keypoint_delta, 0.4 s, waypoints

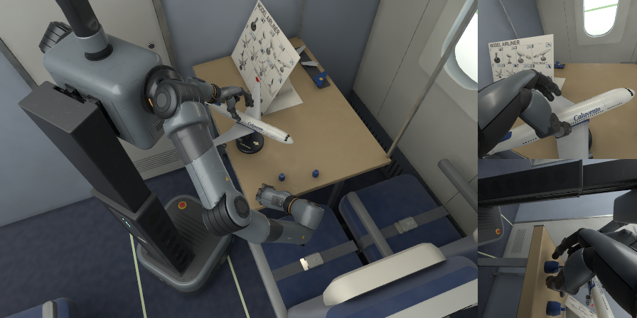R 42 1064 545, -6 68 73, -98 -19 9, 21, tips 17 20 123, 26 72 125, 6 44 75, -13 40 67. L -37 898 797, 39 90 -17, -54 8 -83, 56, tips 17 -10 124, 27 -83 125, 6 -83 124, -13 -40 66. Base. Camera 1939, -5 84 55, 100 6 0

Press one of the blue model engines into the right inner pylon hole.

R500500500488497501512502499t500508501i499490500m500500500 L500500500498500497503500504t500500500i500500500m500500500r500500500 B500500500
